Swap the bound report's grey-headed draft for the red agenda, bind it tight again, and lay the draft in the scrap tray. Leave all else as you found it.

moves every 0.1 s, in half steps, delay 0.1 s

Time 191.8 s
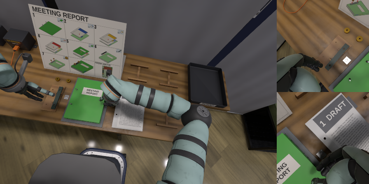C564 R474649307426567511566575491015t513526604i518553605m503553605e559600277 L424631304564577491576436489081t513510603i518411604m503410605e348566280

R451468457501500518500
R460474466502500514500
R473480474502500510500
R488488486501500506500
hold
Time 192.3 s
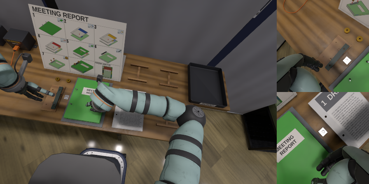C564 R465643299419558512557582492015t513526604i518553605m503553605e556603278 L424631304564577491576436489081t513510603i518411604m503410605e348566280

hold
hold
hold
L500500498501488504500t500491501i500509501m500505500
L500504498499472508500t500486501i500514501m500510500
L500508500499452516500t500485501i500515501m500512500
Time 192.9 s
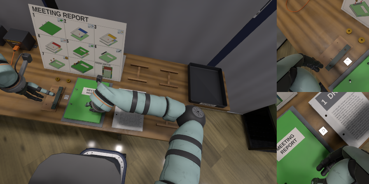C564 R465643299419558512557582492015t513526604i518553605m503553605e556603278 L424631305562578495578437494078t513506604i518417605m503413605e348566280

L500512502498436523500t500488500i500513500m500512500
L503514504494424525500t500488500i500512500m500512500
L501516504490418526500t500488500i500511500m500512500
L501516506486416525500t500494500i500505500m500512500
L501518506481414521500t500497500i500503500m500505500
